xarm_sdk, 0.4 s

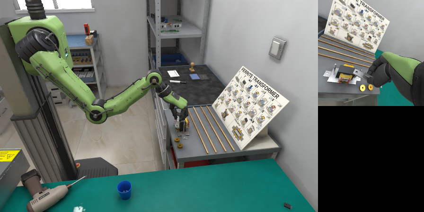R 622 -271 979, 1 2 -100, 92 -39 1, 4, tips 13 39 124, 22 57 125, 8 59 126, -10 36 64. Base. Camera 426 -993 1519, 12 83 -54, 99 -15 -1
arm.set_servo_cartesian([621.5, -271.1, 978.8, 179.6, -1.1, 67.2])
arm.set_gripper_position(38)
arm.move_thumb(13.1, 38.5, 123.7)
arm.move_index(22.3, 56.8, 125.1)
arm.move_middle(7.6, 58.9, 126.0)
arm.move_ring(-9.7, 35.5, 64.1)
base.move(0.0, 0.0, 0.0)

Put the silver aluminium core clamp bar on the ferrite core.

arm.set_servo_cartesian([641.7, -235.7, 982.1, 175.7, -0.9, 75.8])
arm.set_gripper_position(0)
arm.move_thumb(18.8, 64.2, 112.7)
arm.move_index(20.5, 43.0, 119.4)
arm.move_middle(5.6, 44.7, 118.9)
arm.move_ring(-9.8, 35.8, 63.8)
